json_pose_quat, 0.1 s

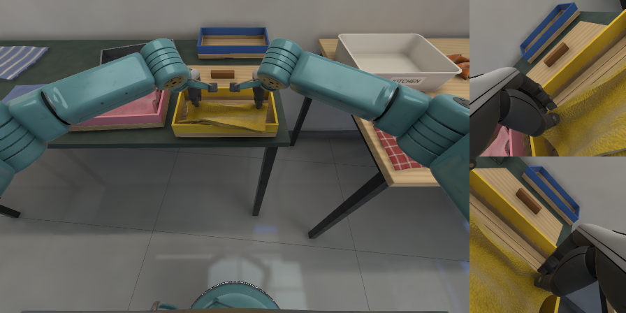R 657 -68 80, 9 0 -100, 100 0 9, 0, tips 14 35 124, 17 50 125, 4 50 123. L 655 115 79, 9 0 -100, -100 0 -9, 1, tips 17 -43 122, 21 -60 125, 4 -58 125. Base. Head 0 55. Camera 184 0 469, 57 0 -82, 0 -100 0
{"right": {"position": [0.657, -0.068, 0.080], "rotation": [0.033, 0.705, 0.708, 0.030], "gripper": 0.000, "thumb": [0.014, 0.035, 0.124], "index": [0.017, 0.050, 0.125], "middle": [0.004, 0.050, 0.123]}, "left": {"position": [0.655, 0.115, 0.079], "rotation": [0.031, -0.707, 0.705, -0.031], "gripper": 0.001, "thumb": [0.017, -0.043, 0.122], "index": [0.021, -0.060, 0.125], "middle": [0.004, -0.058, 0.125]}, "base": [0.000, 0.000, 0.000], "head": [0.001, 0.958]}

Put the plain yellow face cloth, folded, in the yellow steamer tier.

{"right": {"position": [0.672, -0.068, 0.069], "rotation": [0.042, 0.705, 0.707, 0.039], "thumb": [0.017, 0.054, 0.117], "index": [0.020, 0.035, 0.119], "middle": [0.004, 0.048, 0.122]}, "left": {"position": [0.671, 0.115, 0.069], "rotation": [0.041, -0.707, 0.705, -0.040], "gripper": 0.000, "thumb": [0.017, -0.054, 0.118], "index": [0.020, -0.049, 0.121], "middle": [0.005, -0.053, 0.123]}}
